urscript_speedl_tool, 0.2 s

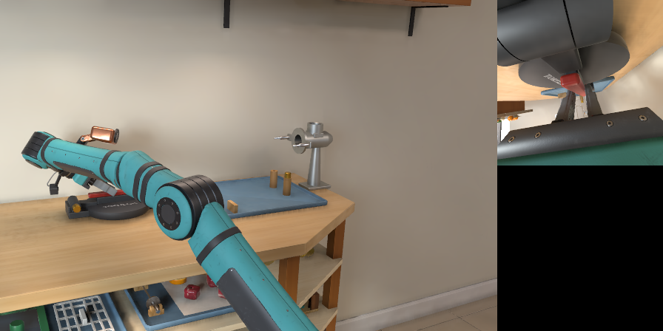R -385 465 1413, 72 59 37, -46 0 89, 20. Camera 530, 1 26 97, 100 -4 0

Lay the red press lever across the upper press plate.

speedl(in_tool([0.002, 0.000, 0.002, 0.00, 0.00, 0.00]), a=5)
rq_move(151)
